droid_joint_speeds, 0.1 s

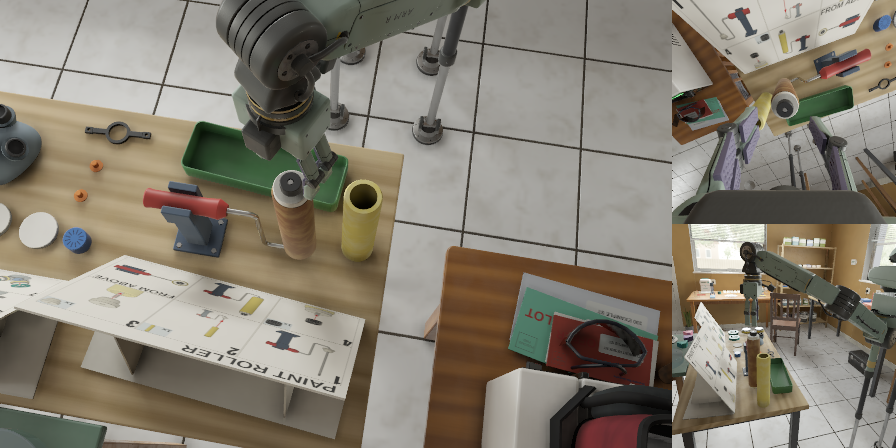R joints -24 118 80 59 70 112 163, 795 -95 1113, 0 0 -100, -42 -91 0, 65. Torso joints 618. Base. Camera 1103 5 1790, -33 -5 -94, -16 99 1

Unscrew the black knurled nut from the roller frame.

[-0.11, -0.11, 0.00, 0.26, 0.02, -0.14, -0.11, 0.66, 0.000, 0.000, 0.000, 0.00]
